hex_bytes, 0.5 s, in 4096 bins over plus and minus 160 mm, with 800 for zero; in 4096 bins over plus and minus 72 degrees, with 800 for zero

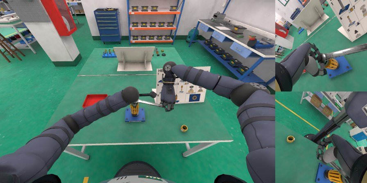R 179 487 320, 0 100 -3, -5 -3 -100, 19, tips 16 30 124, 24 63 125, 6 65 125, -10 43 56, -22 42 51. L -19 501 367, 0 100 2, 4 2 -100, 23, tips 17 -21 107, 16 -74 108, 7 -45 63, -10 -43 56, -22 -42 51. Base. Head 0 48. Camera 686, 0 74 67, 100 0 0

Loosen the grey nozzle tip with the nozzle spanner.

83E7417F97FE80378FF2F8008008008008008008008008008008008008008008008157F98027F87F878CE91800800800800800800800800800800800800800800800800800800800800
